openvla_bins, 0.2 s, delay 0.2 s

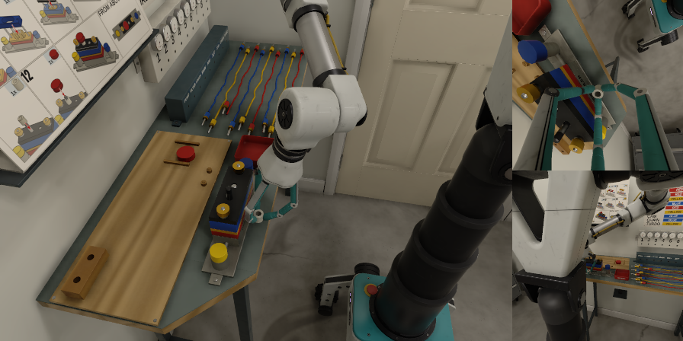R 6 93 779, -24 63 74, 30 77 -56, 15, tips 0 -12 199, 13 7 199, -13 9 200. Base. Camera 663, -3 -69 -72

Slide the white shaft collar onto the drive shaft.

115 106 106 126 137 132 1 128 128 128 128 128 128 128 128 128 128 128 128
